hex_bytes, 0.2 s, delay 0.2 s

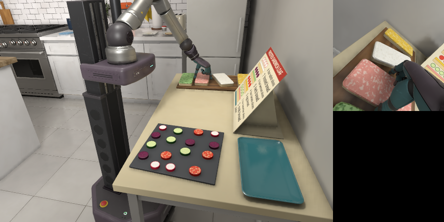R 219 486 1351, 0 100 0, 97 0 -24, 63, tips 15 -8 124, 16 97 126, 6 44 74, -10 40 66, -21 39 59. Base. Camera 522, -2 47 88, 100 4 0

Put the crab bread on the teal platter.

7FF803805800800800580800800800800800800800800800800800800800800800800800800
